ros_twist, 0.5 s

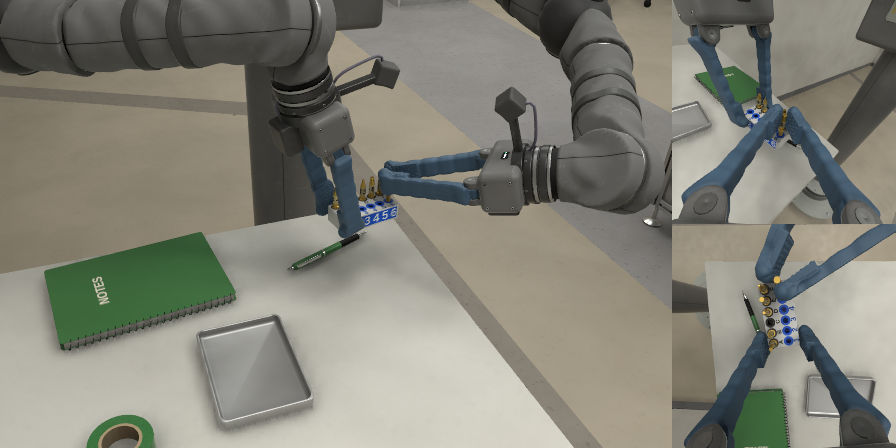R 539 -47 108, -7 25 -96, 97 26 0, 39. L 530 24 141, -60 -75 -26, -78 63 0, 5. Camera 1191 -240 552, -79 23 -56, 27 96 2

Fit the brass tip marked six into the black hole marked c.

right_twist: {linear: {x: -0.019, y: 0.000, z: -0.001}, angular: {x: 0.00, y: 0.00, z: -0.52}}
right_gripper: {position: 0.030}
left_twist: {linear: {x: -0.010, y: -0.045, z: 0.039}, angular: {x: 0.00, y: 0.00, z: 0.53}}
left_gripper: {position: 0.000}
